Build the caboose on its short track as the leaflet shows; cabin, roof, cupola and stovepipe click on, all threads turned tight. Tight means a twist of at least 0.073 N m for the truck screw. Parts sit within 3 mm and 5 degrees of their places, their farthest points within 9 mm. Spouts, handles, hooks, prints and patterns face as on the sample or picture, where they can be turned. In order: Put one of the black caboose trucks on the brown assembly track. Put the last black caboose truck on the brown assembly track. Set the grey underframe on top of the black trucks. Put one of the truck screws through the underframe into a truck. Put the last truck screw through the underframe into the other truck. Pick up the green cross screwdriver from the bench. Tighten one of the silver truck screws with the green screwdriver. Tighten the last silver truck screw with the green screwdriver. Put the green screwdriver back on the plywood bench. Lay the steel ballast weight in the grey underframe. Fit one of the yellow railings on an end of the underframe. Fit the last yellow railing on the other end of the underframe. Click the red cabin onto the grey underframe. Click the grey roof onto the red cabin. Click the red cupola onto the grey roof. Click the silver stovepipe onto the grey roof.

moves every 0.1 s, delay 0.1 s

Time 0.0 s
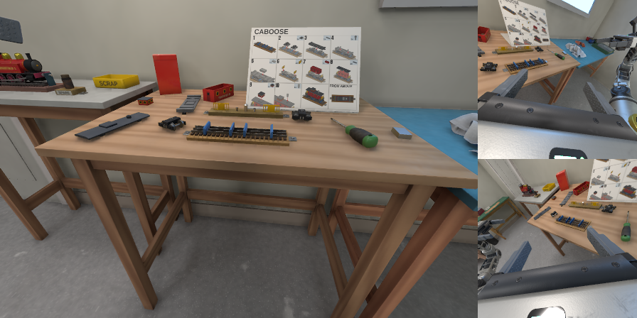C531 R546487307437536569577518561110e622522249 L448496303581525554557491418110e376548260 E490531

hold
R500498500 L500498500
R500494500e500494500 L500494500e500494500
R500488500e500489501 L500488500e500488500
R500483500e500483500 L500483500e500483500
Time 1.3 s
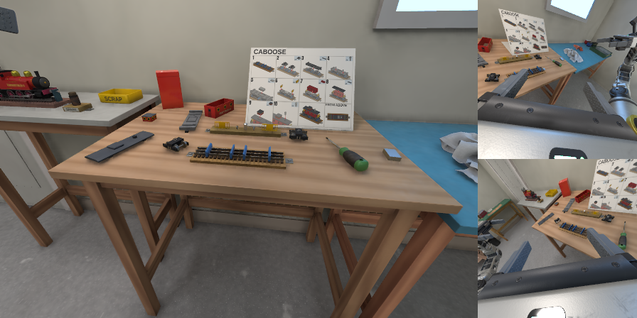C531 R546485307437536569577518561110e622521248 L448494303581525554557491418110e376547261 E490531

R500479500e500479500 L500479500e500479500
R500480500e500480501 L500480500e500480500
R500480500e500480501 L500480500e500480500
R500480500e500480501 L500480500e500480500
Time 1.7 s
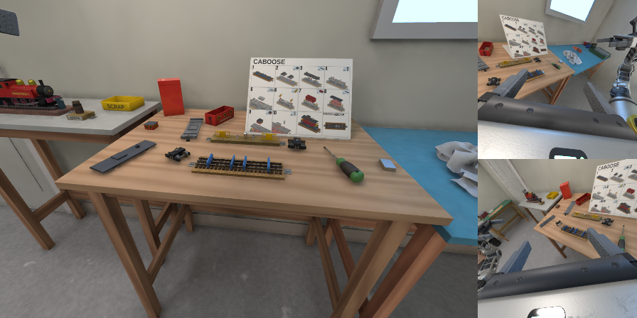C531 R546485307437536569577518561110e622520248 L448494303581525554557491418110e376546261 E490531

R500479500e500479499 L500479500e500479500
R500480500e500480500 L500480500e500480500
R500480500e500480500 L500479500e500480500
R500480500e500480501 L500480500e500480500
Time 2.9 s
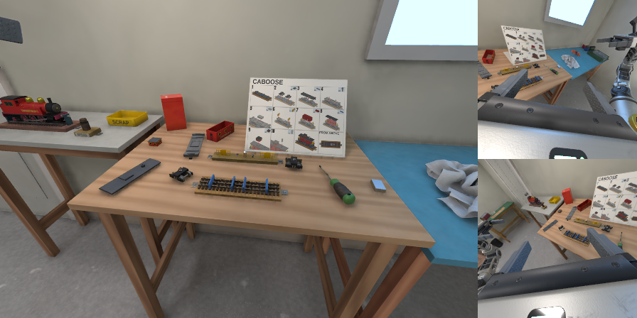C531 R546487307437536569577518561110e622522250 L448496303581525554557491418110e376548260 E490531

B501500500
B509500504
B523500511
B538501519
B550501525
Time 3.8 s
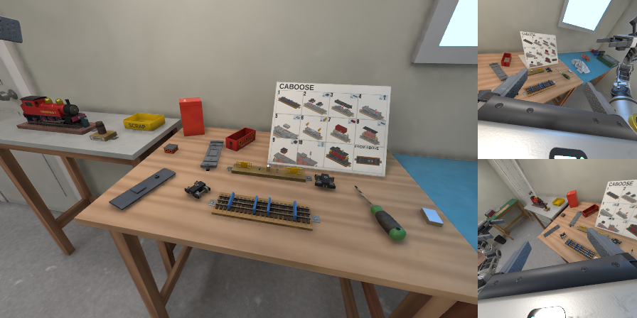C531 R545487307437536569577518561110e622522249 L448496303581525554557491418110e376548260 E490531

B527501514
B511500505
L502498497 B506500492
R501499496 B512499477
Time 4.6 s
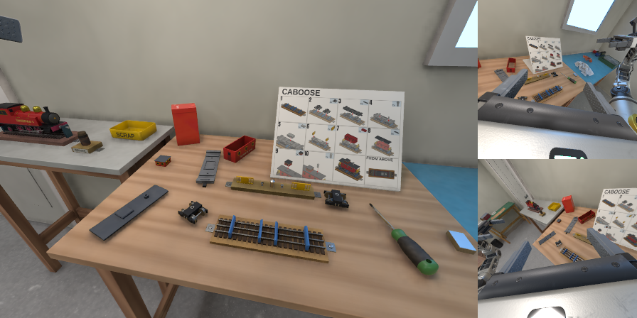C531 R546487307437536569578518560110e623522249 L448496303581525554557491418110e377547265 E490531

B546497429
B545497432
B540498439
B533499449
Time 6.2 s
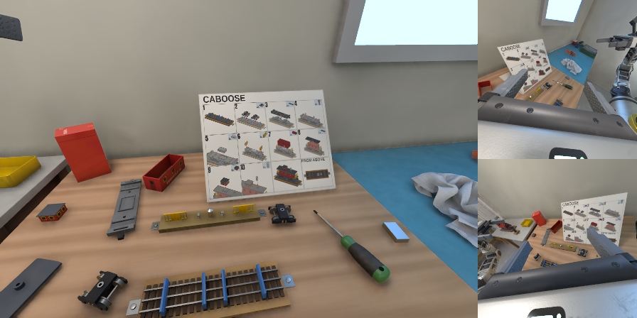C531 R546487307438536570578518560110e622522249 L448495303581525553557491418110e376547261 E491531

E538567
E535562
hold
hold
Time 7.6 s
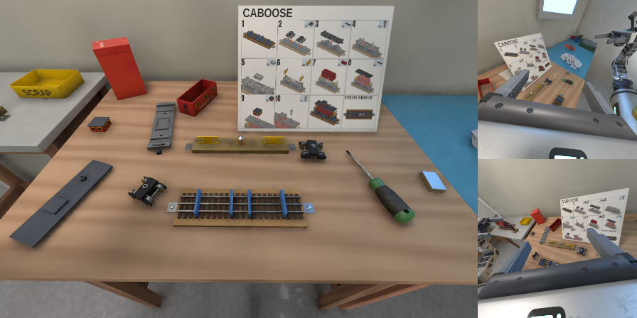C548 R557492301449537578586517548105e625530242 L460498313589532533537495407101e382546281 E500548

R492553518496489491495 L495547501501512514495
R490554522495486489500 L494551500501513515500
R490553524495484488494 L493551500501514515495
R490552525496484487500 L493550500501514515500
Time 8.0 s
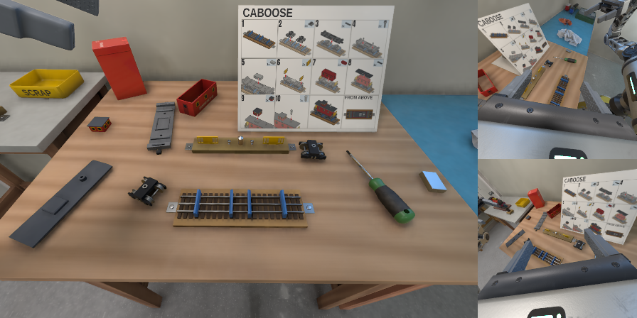C548 R553515310441549564577509564094e621547253 L457519313585549517519502402091e382553278 E500548

R490552526496483487495 L493551500501513515494e503514495
R490551525495483487500 L493551500502513516500
R490551526495484487494 L493550501502513516496e499506494
R491551526495484487500 L492550501501513516500e493498491
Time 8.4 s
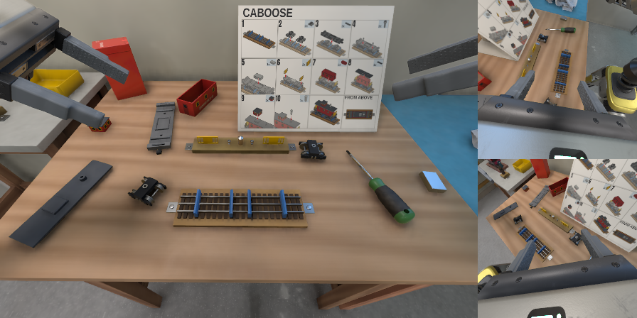C548 R549537321438565545559501580083e618550257 L454540313574567503498507400081e383558275 E500548

R491551526496483487495 L491551501501513516494e492495491
R492550526496483487500 L491550501501514515500e493494494
R492550526496483486494 L491549501501514515496e495496496
R492550526495483486500 L491548501502513515500e499499500
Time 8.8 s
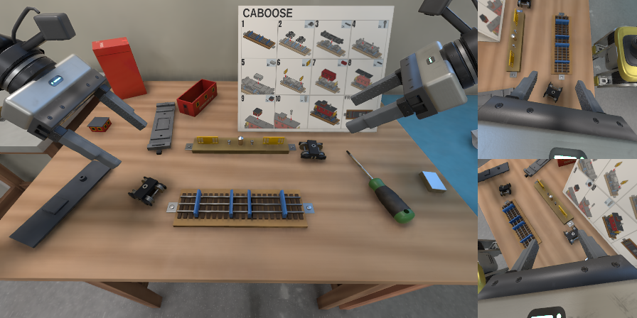C548 R546556331442577527540498592072e613555266 L451559313559581492479506402071e380556273 E500548

R492549525495484487496 L491547502502512515496e500498501
R493546524496485488500 L492541502501511513500e501498503
R495539521497487490500 L493533501501509510500e503502503
R497528515498491493500 L495523500501506507500
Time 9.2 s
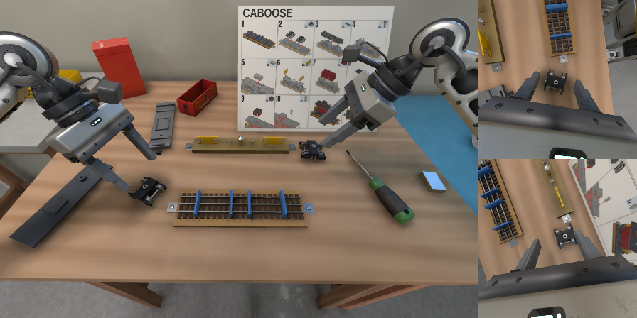C548 R542577341453588508516499599068e602559279 L448578314539591485461502408067e380555273 E500548

R498516509499495495500 L497514500501503504500
R499507504 L499506500500502502500
hold
R500500500
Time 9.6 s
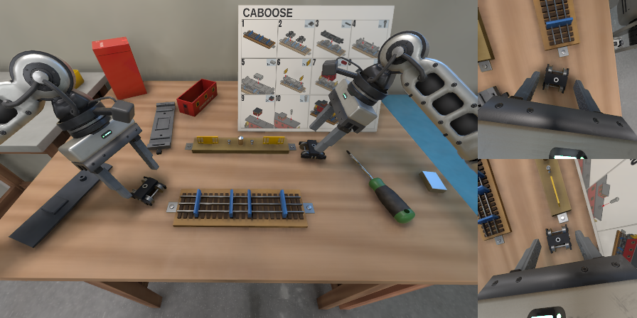C548 R542583345458591504509500600068e597560284 L446584314534593483456500410067e381557273 E500548

L501499500
hold
hold
R500500500500499500500 L500504500500500500497
L501508499500500500495
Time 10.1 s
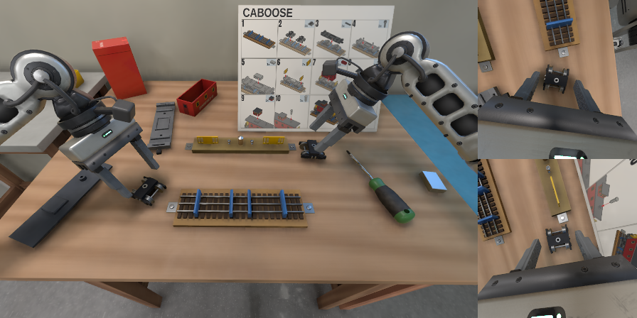C548 R542583345458591504510500600068e597560284 L447583314534593484456500410067e381557274 E500548

R500500500500500500500 L501513499
L501515499
L500515500500499500500
L500514500
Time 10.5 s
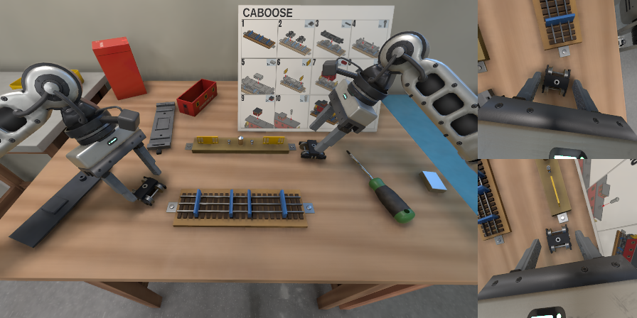C548 R542583345458591504509500600068e597560284 L447589314534593483456500410062e381559272 E500548

L500512500
L500509500501500500497
hold
hold
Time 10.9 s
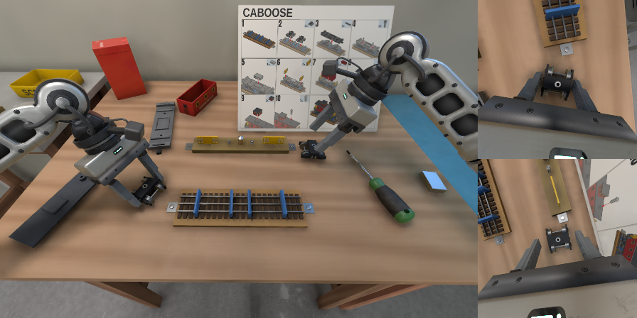C548 R542583345458591504509500600068e597560284 L447594314534593484457500410059e381560270 E500548

L500500500
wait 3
L500500500500500500497
hold
L500500500500500500497
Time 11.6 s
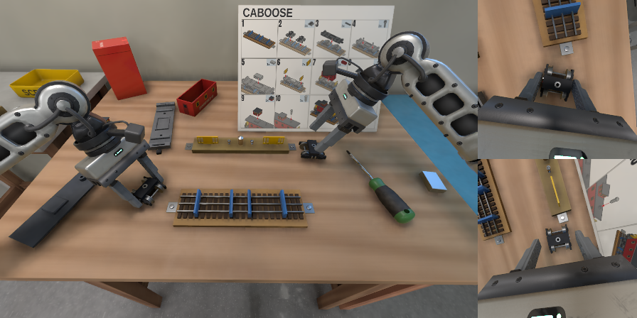C548 R542583345458591504509500600068e597560284 L447594314534593485457501410056e381560270 E500548

hold
L500500500500500500497
hold
L500500500500500500497
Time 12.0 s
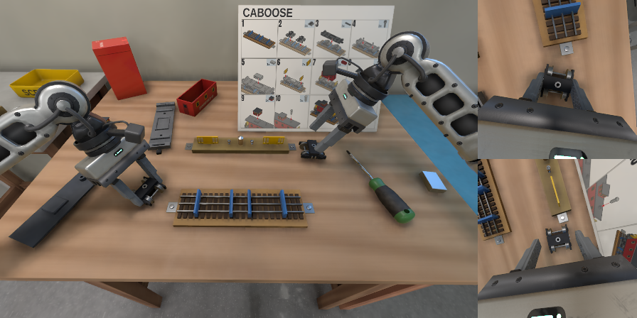C548 R542583345458591504509500600068e597560284 L447594314534593485457501410050e381560270 E500548

hold
L500496500
L500490500
L503480500500499500500
L507468499499498500500
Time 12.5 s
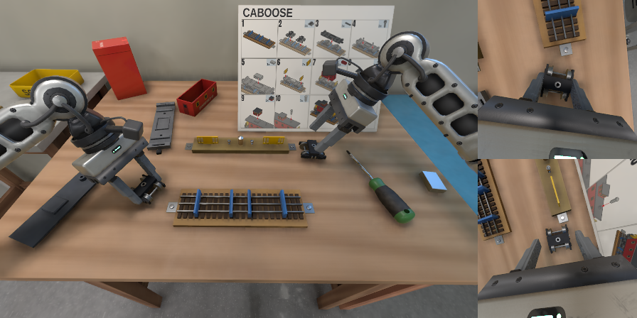C548 R542583345458591504509500600068e597560284 L447591314534593485457500410050e381559271 E500548

L521467496499493500500
L541478491500487500500
L554491488500482500500
L557498488500481500500
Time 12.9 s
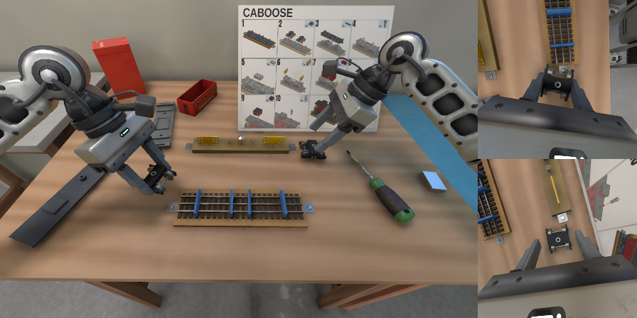C548 R542583345458591504509500600068e597560284 L462580310536593490473500404050e388559280 E500548

L554503489500481500500
L548507490500483500500
L535511493500488499500
L518513496500494499500
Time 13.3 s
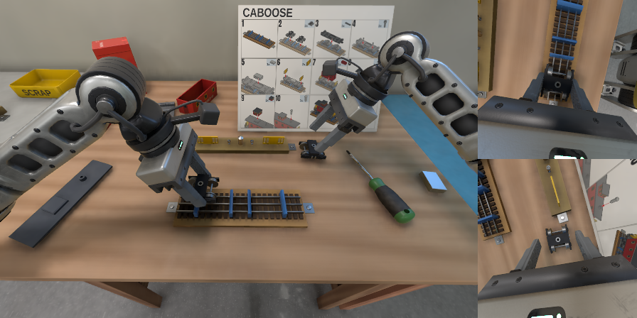C548 R542583345458591504509500600068e597560284 L481582306536593498495500400050e398563288 E500548

L505511499
L500506500500499500500
hold
L500500500
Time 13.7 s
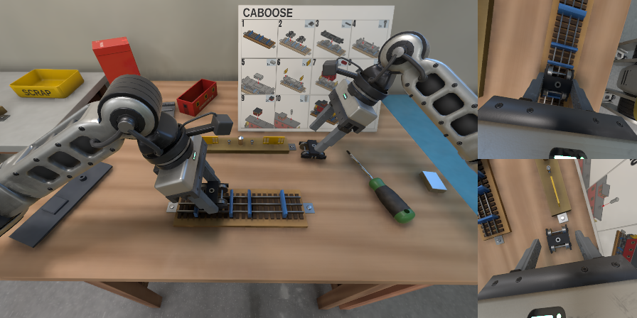C548 R542583345458591504509500600068e597560284 L484585306537593500499500400050e401566288 E500548

hold
R500502500500500500497 L501501499
R499506500 L501504499
R499511499500500500496 L501506499
R499514499 L501506500
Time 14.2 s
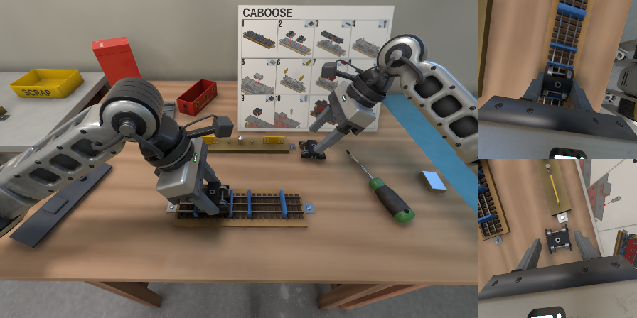C548 R541586345458591504509500600062e597561283 L484587305537593500499500400050e401567287 E500548

R500515499 L500506500
R500515500 L500506500
R500513500 L500505500
R500511500 L500504500
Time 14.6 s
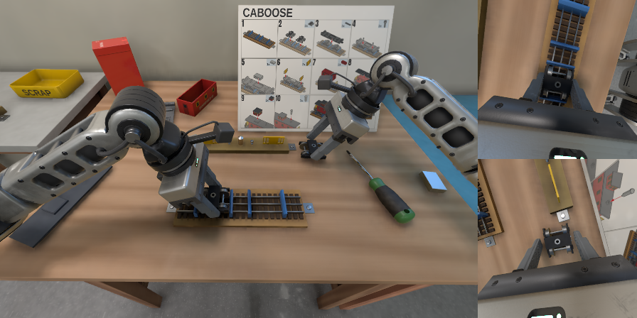C548 R541591344458591504509500600062e598563282 L484589305537593500499500400050e401567287 E500548

R500507500
hold
hold
hold
R500500500500500500497 L500501500500500500511
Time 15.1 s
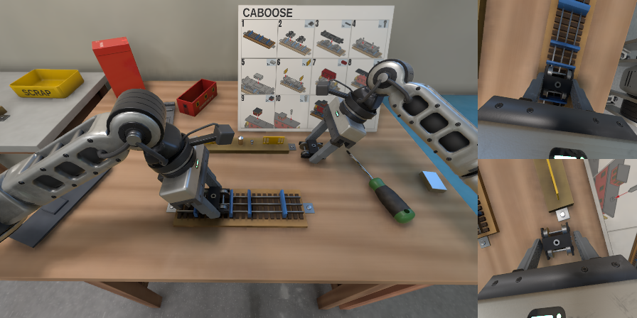C548 R541594344458591504509500600062e597564281 L484590305537593500499500400050e401568286 E500548

hold
R500500500500500500497
hold
R500500500500500500497
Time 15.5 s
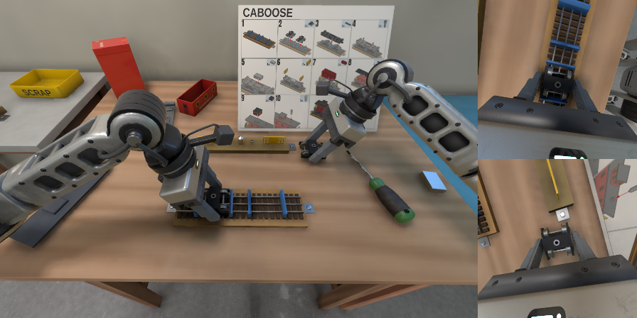C548 R541594344458591504509500600056e598564281 L484590305537593500499500400061e401568286 E500548

hold
R500500500500500500497
hold
R500500500500500500497
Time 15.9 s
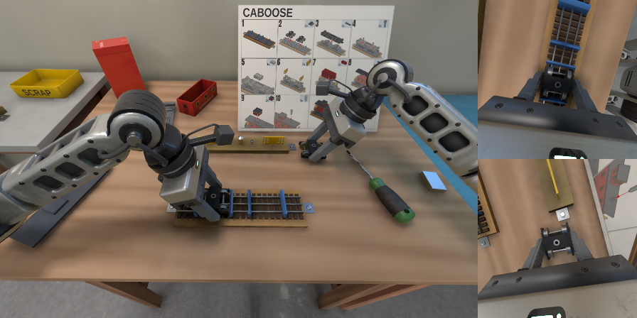C548 R541594344458591504509500600050e598564281 L484590305537593500499500400061e401568286 E500548

hold
R500498500 L500497500
R500494500 L500491500
R500486500 L498481502500498500500
R500478500 L496470507500495500500
R495473495 L490470517501489499500
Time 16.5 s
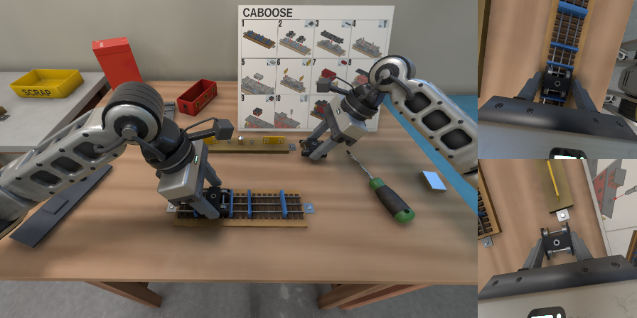C548 R541591344458591504509500600050e598563282 L484586306537593501500501400061e401566288 E500548

R487473485500499500500 L483480529501480499500
R479479475500498500500 L477492537501474499503e491496495
R474489468500498500500 L476500540501473499500
R471497465500498500500 L476505540501473498500
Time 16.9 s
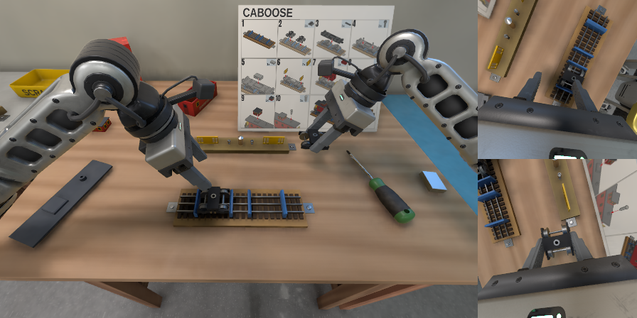C548 R536580339458591504508500600050e598560283 L477577317537592511526502403064e398562289 E500548

R470500464499498500500 L475507539502472499500
R470500464499498500500 L475507539502472499504
R470501464500497500500 L475507539502473499500
R471502465 L475507539502473499500
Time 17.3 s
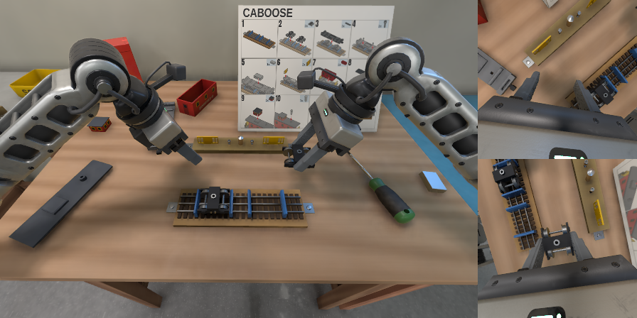C548 R522579322459591502505500600050e596564283 L466580336530591528566502425068e395562286 E500548

R472503466499498501500e487512503 L475506539502473499500
R475505470499498501500e486513502 L475506538501473499503
R480510477 L474506538501473499500
R487512485500499500500 L474506538502473499500
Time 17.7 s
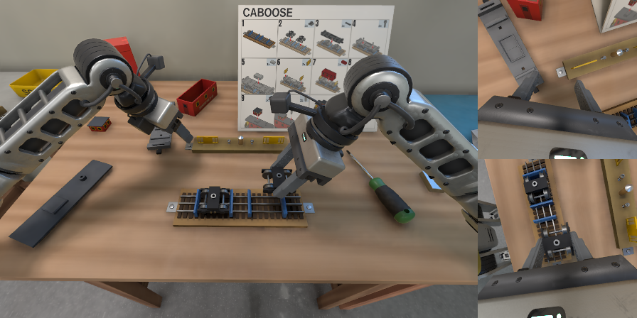C548 R512581309458591501502500600050e592567284 L456582350519590538588502452071e396562287 E500548

R494511493 L474506538502473499500
R499508498 L475506536502473499503
L477506534502475499500
L481505528501479500500
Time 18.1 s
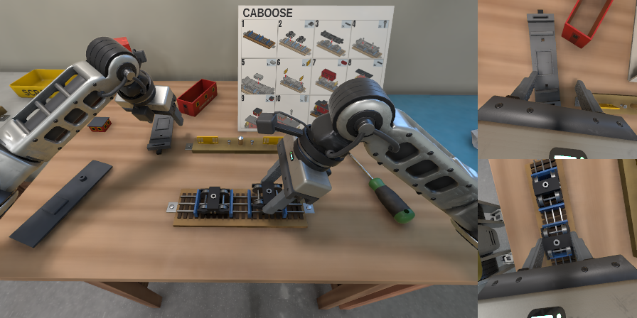C548 R508585305458591501501500600050e591570282 L444585368502589545600500495074e401561291 E500548

L487503519501486500500
L493501510501492500500
hold
hold
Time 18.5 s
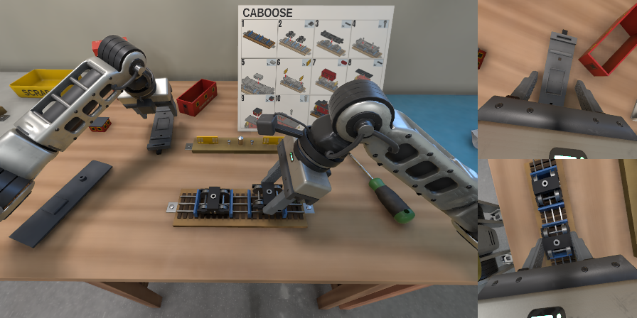C548 R508585305458591501501500600050e591570282 L439587375494589546599500514074e404561294 E500548

hold
R499503500 L500505499
R499505500 L499510499500500500497
R499506499 L499514499
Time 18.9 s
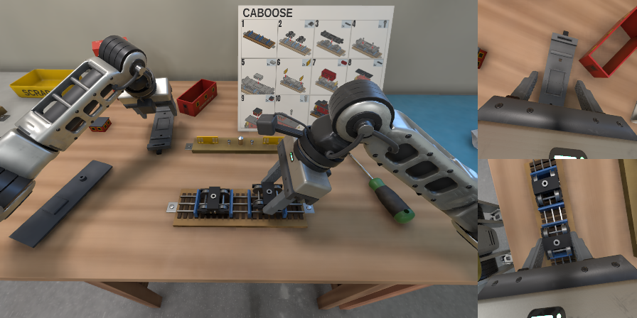C548 R508586305458591501501500600050e591570282 L439587375493589546599500514074e404561293 E500548

R500506499 L500515500
R500506500 L500514500
R500505501 L500511499
R500504500
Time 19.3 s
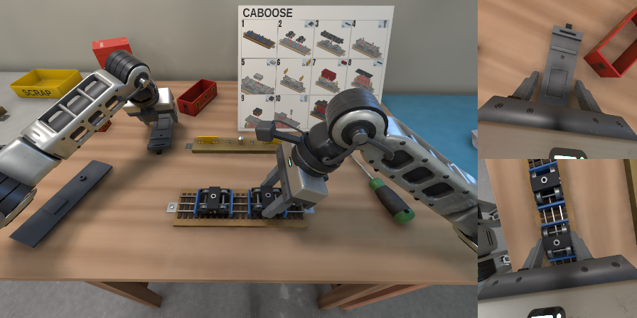C548 R508588305458591501501500600050e591571281 L439593375493589546599500514071e404563292 E500548

R500503499 L500502500500500500497
R500502500
hold
hold
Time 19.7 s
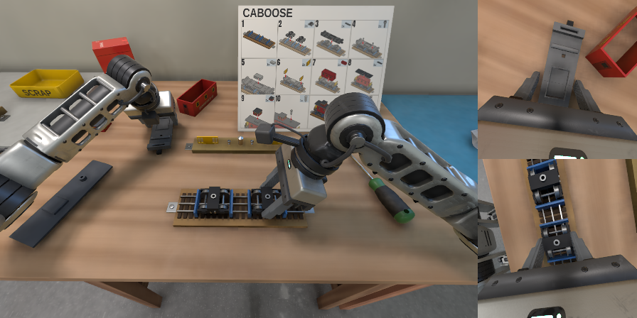C548 R508590305458591501501500600050e591572281 L439595375493589546599500514068e404564292 E500548

hold
hold
R500500500
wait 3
R500500500500500500511 L500500500500500500497
hold
L500500500500500500497
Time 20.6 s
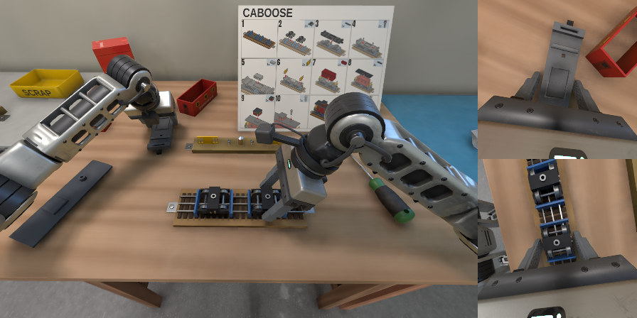C548 R508590305458591501501500600061e591572281 L439595375493589546599500514065e404564292 E500548

hold
L500500500500500500497
hold
L500500500500500500497
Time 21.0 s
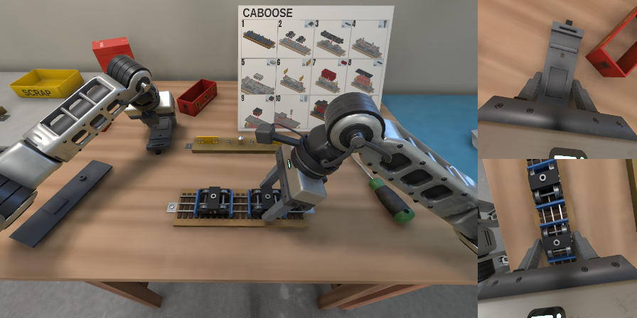C548 R508590305458591501501500600061e591572281 L439595375493589546599500514060e404564292 E500548

hold
L500500500500500500497
hold
R500499500 L500498500
R500497500 L500492500
R500492500 L500483500
R501485500 L500470500
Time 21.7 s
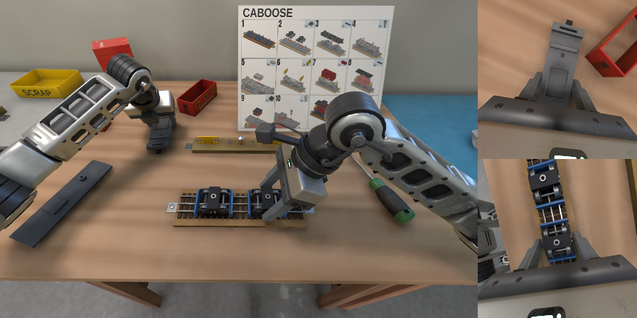C548 R508589305458591501501500600061e591572281 L439593375493589546599500514058e404563292 E500548

R506479500 L504462496500503500500
R516476501 L513460486500511500500
R525477502500501500500 L522468476500518500500
R532479502500501501500 L528482469500523500500
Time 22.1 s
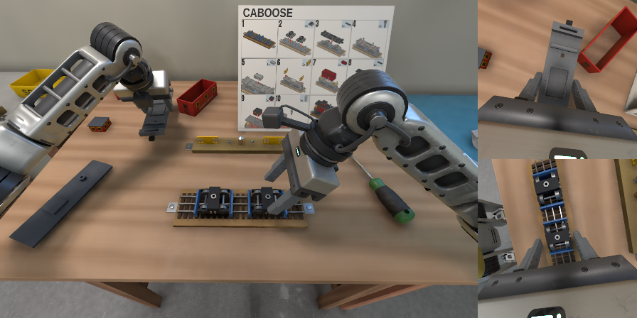C548 R511581305458591501501500600061e593568283 L441579373497589546600500507058e403558294 E500548

R536482503500501501500 L532494465500526500500
R538485503 L533500463500528500500
R538487503500501500500 L534501463499528500500
R536488503 L534502463499527500500
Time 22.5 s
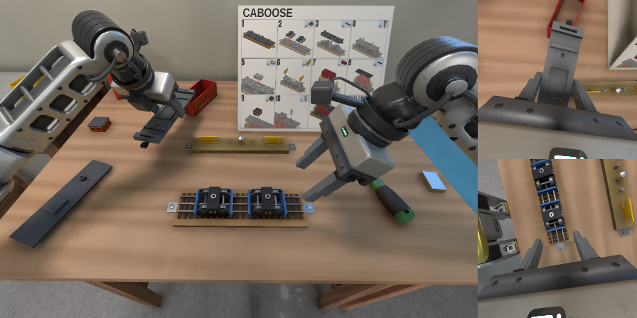C548 R526573306457590502503500600061e604561276 L454574358513588545596500471058e399559291 E500548

R533489503500501500500 L534502462500527500500
R527491503 L533502462500527500500
R521493502 L532502462499527500500
R514495501500500501500 L532502462499527500500
